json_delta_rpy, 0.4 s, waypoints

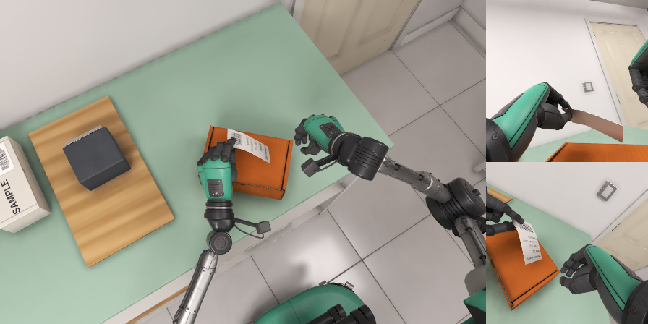R 562 -96 163, 11 13 -98, 99 -13 10, 5, tips 15 37 125, 21 57 125, 4 57 125, -13 57 121, -28 60 109. L 633 54 175, 72 -60 -35, -48 -8 -87, 0, tips 13 -44 123, 18 -52 125, 6 -45 63, -10 -43 56, -22 -42 51. Base. Camera 327 197 962, 30 -17 -94, -44 -90 2

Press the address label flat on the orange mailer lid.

{"right": {"position": {"x": 10.4, "y": 23.2, "z": -7.0}, "thumb": {"thumb_x": 0.1, "thumb_y": 0.0, "thumb_z": 0.0}, "index": {"index_x": 0.0, "index_y": 0.1, "index_z": 0.0}, "middle": {"middle_x": 0.0, "middle_y": 0.2, "middle_z": 0.2}, "ring": {"ring_x": 0.0, "ring_y": -0.1, "ring_z": 0.0}, "little": {"little_x": 0.0, "little_y": -0.1, "little_z": 0.0}}, "left": {"position": {"x": -0.8, "y": -0.6, "z": -36.6}, "rotation": {"roll": -4.3, "pitch": 2.1, "yaw": -0.5}, "thumb": {"thumb_x": 11.7, "thumb_y": -15.1, "thumb_z": -6.2}, "index": {"index_x": 1.6, "index_y": 15.2, "index_z": -6.9}, "middle": {"middle_x": 0.0, "middle_y": 0.0, "middle_z": -0.1}, "ring": {"ring_x": -0.5, "ring_y": 0.5, "ring_z": 0.3}, "little": {"little_x": 0.4, "little_y": 0.0, "little_z": 0.2}}}
